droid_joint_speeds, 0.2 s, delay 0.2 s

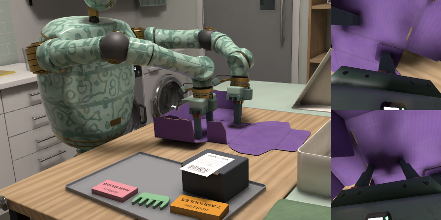R joints 110 0 -118 68 -93 80 -147, 551 9 15, 1 0 -100, -10 100 0, 75. L joints 101 28 -102 72 -102 83 -157, 603 146 21, 2 -19 -98, -10 98 -20, 0. Torso joints 265. Base. Camera 1247 -1114 459, -58 77 -26, 80 59 -6

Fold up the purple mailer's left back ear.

[0.00, -0.01, 0.00, -0.01, 0.00, 0.00, 0.00, 0.31, 0.06, -0.02, -0.03, 0.01, -0.03, 0.06, 0.00, 1.00, 0.000, 0.000, 0.000, 0.00]
